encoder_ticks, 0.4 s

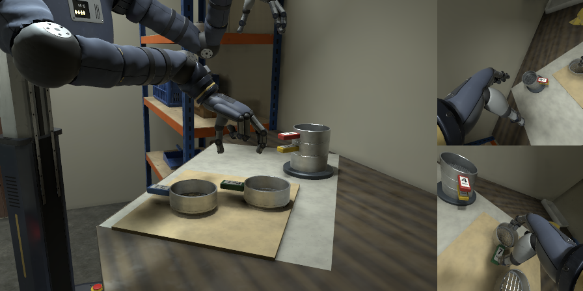R joints 55 26 -86 104 14 -73 83, 530 -18 124, 12 8 -99, 99 7 12, 77, tips 15 1 124, 23 92 126, 6 92 125, -10 40 66, -21 39 60. L joints 49 40 -17 122 47 -115 35, 504 262 397, 0 0 -100, -100 0 0, 96, tips 15 12 123, 21 -106 124, 4 -106 125, -13 -107 122, -28 -104 102. Torso joints 824. Camera 741 -796 348, -31 91 -26, 95 32 1
2678,2345,1074,3230,2212,1214,2988,77,15,1,124,23,92,126,6,92,125,-10,40,66,-21,39,60,2610,2501,1860,3438,2581,740,2452,96,15,12,123,21,-106,124,4,-106,125,-13,-107,122,-28,-104,102,824

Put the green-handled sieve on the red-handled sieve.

2659,2360,1059,3233,2185,1200,3028,76,15,1,124,23,93,126,6,92,125,-10,40,66,-21,39,59,2610,2501,1859,3438,2581,739,2452,96,15,12,123,21,-106,124,4,-106,125,-13,-107,122,-28,-104,102,824
